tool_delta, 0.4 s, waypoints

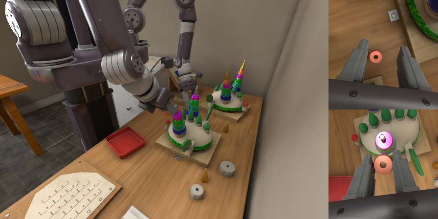R 4 250 421, 40 76 52, 78 1 -62, 29. L 137 391 705, 21 87 -44, -87 -4 -49, 45. Base. Camera 1251, -1 51 86, 100 3 0

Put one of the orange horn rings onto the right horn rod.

R523504486502504500490 L481495516507498497500 B500500500
